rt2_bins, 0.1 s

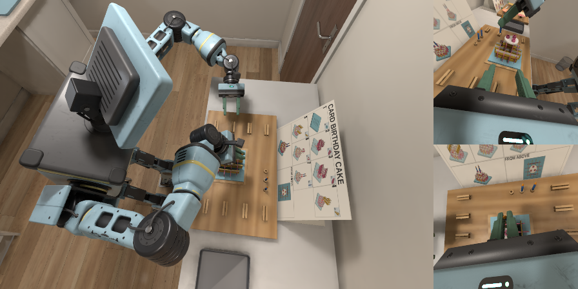R 541 22 158, 61 8 -79, 13 -99 0, 7. L 485 224 141, 10 -92 -38, -99 -11 -1, 44. Base. Camera 501 -273 898, -7 41 -91, 99 12 -3

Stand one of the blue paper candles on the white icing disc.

0 123 128 128 128 128 128 245 128 128 128 128 128 128 153 128 128 128
